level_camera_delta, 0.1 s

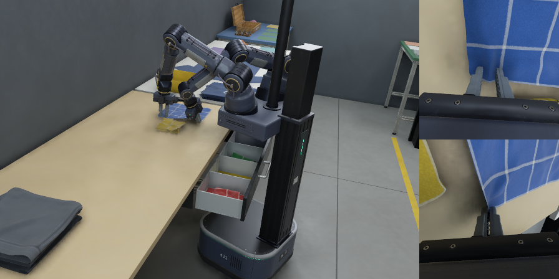R 8 812 1990, 34 85 41, 25 -50 83, 2. L -184 819 2049, 0 100 0, 96 0 -29, 22. Base. Camera 1633, 3 42 91, 100 -8 0

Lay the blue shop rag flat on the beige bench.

R500500500500500500498 L498502501501500500505
